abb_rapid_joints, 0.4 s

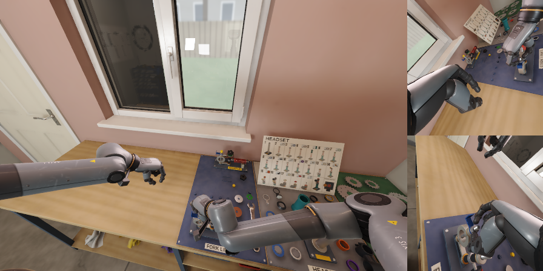R joints 62 41 -100 120 13 -55 80, 408 69 111, 1 1 -100, 76 65 1, 10, tips 17 28 107, 26 65 109, 6 44 75, -13 41 66. L joints 41 105 -61 135 85 -27 3, 469 267 232, 0 -1 -100, -73 68 -1, 3, tips 17 -32 123, 25 -60 125, 6 -44 75, -13 -40 66. Torso joints 764. Base. Camera 137 13 730, 81 12 -58, 15 -99 0
T_ROB_R: MoveAbsJ [61.8,41.1,-100.3,120.0,13.2,-54.6,80.2], vmax, fine, tool0;
T_ROB_R: g_MoveTo 10.2;
T_ROB_R: Set_thumb [17.4,27.6,107.3];
T_ROB_R: Set_index [25.6,65.1,108.5];
T_ROB_R: Set_middle [5.6,43.6,74.8];
T_ROB_R: Set_ring [-13.1,40.6,66.4];
T_ROB_L: MoveAbsJ [40.7,104.7,-61.2,134.8,84.7,-27.0,2.7], vmax, fine, tool0;
T_ROB_L: g_MoveTo 3.2;
T_ROB_L: Set_thumb [17.0,-32.4,123.2];
T_ROB_L: Set_index [24.7,-60.2,124.6];
T_ROB_L: Set_middle [5.6,-43.9,74.6];
T_ROB_L: Set_ring [-13.1,-40.0,66.4];
Set_torso [764.3];
Set_base [0.0,0.0,0.0];

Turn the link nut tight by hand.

T_ROB_R: MoveAbsJ [61.8,41.2,-100.2,119.8,13.3,-54.3,80.1], vmax, fine, tool0;
T_ROB_R: g_MoveTo 3.2;
T_ROB_R: Set_thumb [17.4,30.0,107.4];
T_ROB_R: Set_index [25.3,57.9,108.5];
T_ROB_R: Set_middle [5.6,43.5,74.7];
T_ROB_R: Set_ring [-13.4,40.6,65.8];
T_ROB_L: MoveAbsJ [40.7,104.6,-61.2,134.7,84.7,-27.0,2.7], vmax, fine, tool0;
T_ROB_L: g_MoveTo 3.7;
T_ROB_L: Set_thumb [17.1,-32.8,123.4];
T_ROB_L: Set_index [25.1,-60.2,124.7];
T_ROB_L: Set_middle [5.6,-43.9,74.7];
T_ROB_L: Set_ring [-13.2,-40.2,66.1];
